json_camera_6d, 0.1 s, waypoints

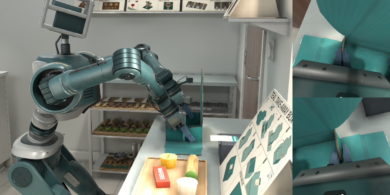R 174 156 1457, 60 79 10, -11 20 -97, 12. L 197 80 1670, 57 81 11, -10 21 -97, 2. Base. Camera 476, 0 -98 -21
{"right": {"position": [0.174, 0.156, 1.457], "rotation": [0.789, -0.577, -0.209, -0.109, 0.203, -0.973], "gripper": 0.012}, "left": {"position": [0.197, 0.080, 1.670], "rotation": [0.814, -0.546, -0.198, -0.099, 0.206, -0.974], "gripper": 0.002}, "base": [0.000, 0.000, 0.000]}

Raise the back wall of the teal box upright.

{"right": {"position": [0.172, 0.161, 1.459], "rotation": [0.788, -0.582, -0.201, -0.102, 0.199, -0.975], "gripper": 0.013}, "left": {"position": [0.197, 0.079, 1.669], "rotation": [0.803, -0.563, -0.195, -0.096, 0.200, -0.975], "gripper": 0.000}, "base": [0.000, 0.000, 0.000]}
